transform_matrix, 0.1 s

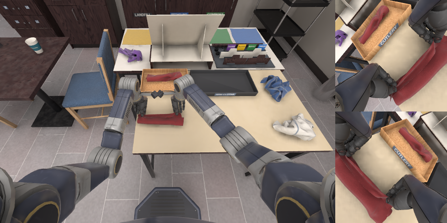R 548 -48 36, -40 -9 -91, 89 20 -41, 0, tips 15 40 125, 21 52 126, 4 49 126, -12 47 122, -27 49 109. L 542 137 36, -39 7 -92, -90 18 40, 0, tips 15 -39 126, 22 -51 126, 3 -47 126, -13 -47 122, -27 -49 110. Base. Head 0 56. Camera 106 0 706, 56 0 -83, 0 -100 0
right matrix: -0.221 0.891 -0.397 0.548 0.975 0.202 -0.089 -0.048 0.001 -0.407 -0.914 0.036; gripper: 0.000; thumb: 0.015 0.040 0.125; index: 0.021 0.052 0.126; middle: 0.004 0.049 0.126; ring: -0.012 0.047 0.122; little: -0.027 0.049 0.109
left matrix: -0.192 -0.899 -0.393 0.542 -0.981 0.177 0.073 0.137 0.004 0.399 -0.917 0.036; gripper: 0.000; thumb: 0.015 -0.039 0.126; index: 0.022 -0.051 0.126; middle: 0.003 -0.047 0.126; ring: -0.013 -0.047 0.122; little: -0.027 -0.049 0.110
base: 0.000 0.000 0.000
head: 0.000 0.979

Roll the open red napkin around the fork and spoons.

right matrix: -0.220 0.892 -0.394 0.553 0.976 0.201 -0.089 -0.049 0.000 -0.404 -0.915 0.030; thumb: 0.016 0.058 0.119; index: 0.020 0.040 0.122; middle: 0.004 0.045 0.124; ring: -0.012 0.048 0.122; little: -0.028 0.050 0.109
left matrix: -0.192 -0.899 -0.393 0.546 -0.981 0.178 0.072 0.137 0.005 0.400 -0.917 0.030; thumb: 0.017 -0.058 0.119; index: 0.021 -0.042 0.122; middle: 0.004 -0.044 0.124; little: -0.028 -0.050 0.109
